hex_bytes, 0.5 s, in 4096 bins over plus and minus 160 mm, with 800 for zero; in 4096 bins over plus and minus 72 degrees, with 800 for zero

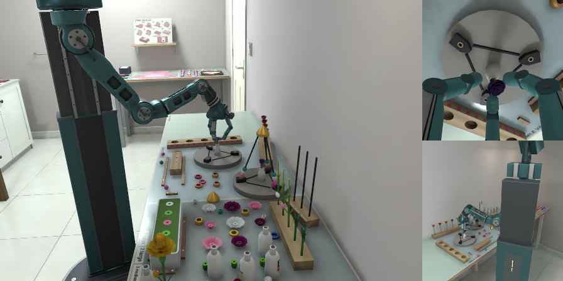R 16 513 1345, 0 100 -1, -99 0 -15, 34, tips 0 -25 152, 22 13 152, -22 13 153. Base. Camera 620, -1 36 93, 100 3 0

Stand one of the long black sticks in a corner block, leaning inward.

76E7D07FA7FF8007F0C5E800800800800800800800800800800800800
